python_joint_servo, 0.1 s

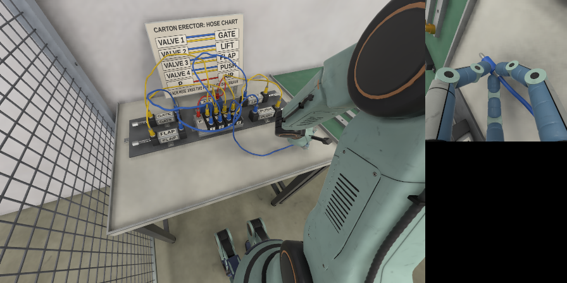R joints 22 9 132 -86 35 -39, 322 -305 37, 10 -71 -69, -6 69 -72, 9, tips 0 -17 147, 9 2 145, -10 2 145. Torso joints 161. Base. Head -17 53. Camera 52 188 553, 58 -18 -80, -29 -96 0
arm.servo_j([0.378, 0.157, 2.309, -1.509, 0.617, -0.685])
arm.gripper.move(0.009)
arm.move_thumb(0.000, -0.017, 0.147)
arm.move_index(0.009, 0.002, 0.145)
arm.move_middle(-0.010, 0.002, 0.145)
torso.move(0.161)
base.move(0.000, 0.000, 0.000)
head.move(-0.297, 0.923)

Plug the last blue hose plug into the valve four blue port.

arm.servo_j([0.395, 0.065, 2.288, -1.324, 0.554, -0.808])
arm.gripper.move(0.000)
arm.move_index(-0.002, 0.000, 0.140)
arm.move_middle(0.002, 0.001, 0.140)
